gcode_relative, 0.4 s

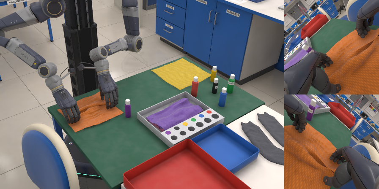R 343 -295 17, 1 5 -100, 99 13 2, 54, tips 15 13 124, 21 81 126, 4 81 126, -13 82 122, -28 84 110. L 340 -117 17, 1 -5 -100, -99 15 -2, 66, tips 15 -6 124, 21 -87 125, 4 -87 126, -13 -88 122, -28 -90 109. Base. Camera 1478 -718 958, -66 48 -57, 58 81 0

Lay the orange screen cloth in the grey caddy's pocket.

T1 G91 G1 X0.3 Y-0.8 Z-3.9 A0.0 B0.0 C0.0 S53.7
T2 G91 G1 X-0.3 Y0.0 Z-3.9 A0.0 B0.0 C0.0 S65.5
